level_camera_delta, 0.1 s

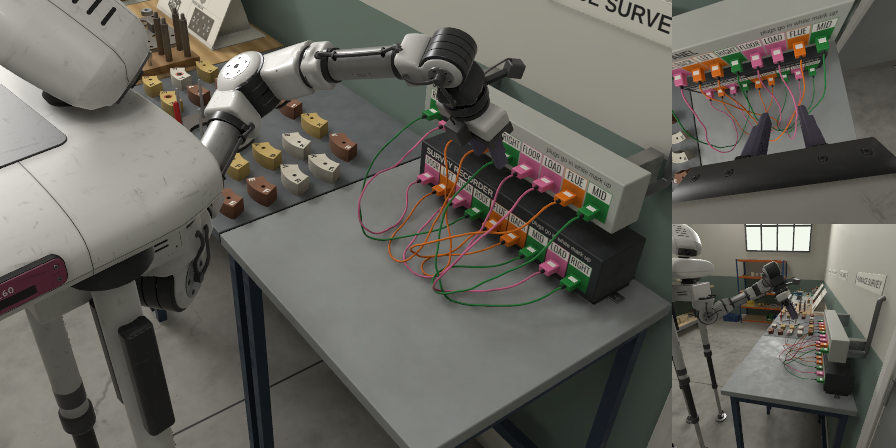R 249 628 1017, 41 87 28, 57 0 -82, 38. Base. Camera 941, 0 60 80, 100 0 0

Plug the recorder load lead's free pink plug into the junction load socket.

done
